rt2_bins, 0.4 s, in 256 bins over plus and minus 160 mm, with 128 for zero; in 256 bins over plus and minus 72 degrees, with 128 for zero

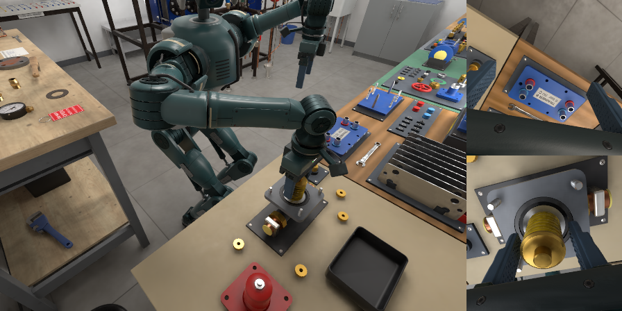R 485 -357 902, 1 1 -100, -34 -94 -1, 57. L 395 10 1022, 0 0 -100, 0 100 0, 110. Base. Camera 507 -779 1354, -31 67 -67, 90 43 1

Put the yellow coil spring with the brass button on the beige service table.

0 128 128 128 128 128 128 180 128 128 128 128 128 128 0 128 128 128
